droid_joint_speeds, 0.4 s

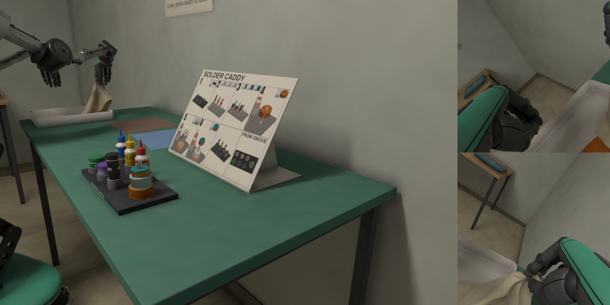R joints 57 11 -25 48 66 -62 -48, 669 -75 169, 11 24 -96, 58 77 26, 0, tips 11 45 121, 23 53 126, 5 59 128, -13 47 121, -27 49 109. L joints 35 4 -47 96 -25 -104 77, 526 47 169, 25 9 -96, -73 -63 -25, 0, tips 15 -53 119, 21 -57 126, 5 -52 123, -13 -51 121, -27 -52 109. Torso joints 348. Base. Camera -584 -1295 334, 88 37 -30, 39 -92 0

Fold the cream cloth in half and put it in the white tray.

[0.00, 0.00, 0.00, -0.01, 0.01, 0.00, -0.01, 1.00, 0.000, 0.000, 0.000, 0.000, 0.000, 0.000, 0.000, 0.000, 0.000, 0.000, 0.000, 0.000, 0.000, 0.000, 0.000, 0.01, -0.01, 0.00, -0.01, 0.00, 0.00, 0.00, 1.00, 0.000, 0.000, 0.000, 0.000, 0.000, 0.000, 0.000, 0.000, 0.000, 0.000, 0.000, 0.000, 0.000, -0.003, 0.000, 0.000, 0.014, 0.000, 0.371]
